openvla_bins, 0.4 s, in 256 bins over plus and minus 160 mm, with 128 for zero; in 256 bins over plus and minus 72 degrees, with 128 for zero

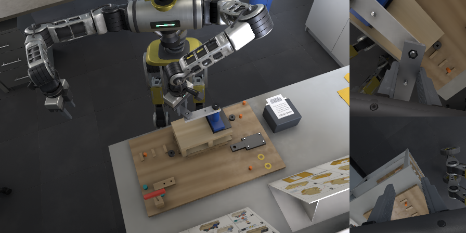R -400 -23 1021, 10 53 84, 3 -85 53, 44. L 25 -28 1047, 10 53 84, -67 66 -34, 29. Base. Camera 1109, -10 -53 -84

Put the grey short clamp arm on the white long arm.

128 128 128 128 128 128 101 128 131 133 128 128 128 23 128 128 128
